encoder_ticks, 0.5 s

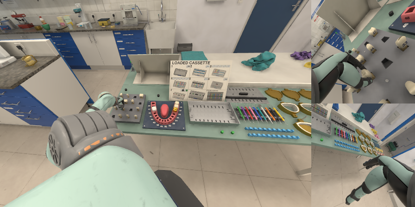R joints 36 -12 18 130 59 -164 56, 439 -224 1041, 0 0 -100, 100 0 0, 81, tips 13 -10 103, 18 89 104, 3 90 105. L joints -31 35 38 101 55 -64 36, 193 648 830, 0 0 -100, -69 -72 0, 10, tips 13 -22 104, 13 -54 106, 6 -36 58. Torso joints 301. Base. Head 52 45. Camera 77 66 1429, 39 55 -74, 78 -62 -5
2453,1907,2255,3532,2717,183,2689,81,13,-10,103,18,89,104,3,90,105,1693,2449,2478,3198,2677,1317,2456,10,13,-22,104,13,-54,106,6,-36,58,301,0,0,2048,2634,2559

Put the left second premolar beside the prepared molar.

2453,1908,2255,3531,2717,184,2689,81,13,-10,103,18,89,104,3,90,105,1689,2483,2514,3324,2691,1125,2681,0,14,-36,101,15,-40,101,6,-36,54,301,0,0,2048,2633,2559
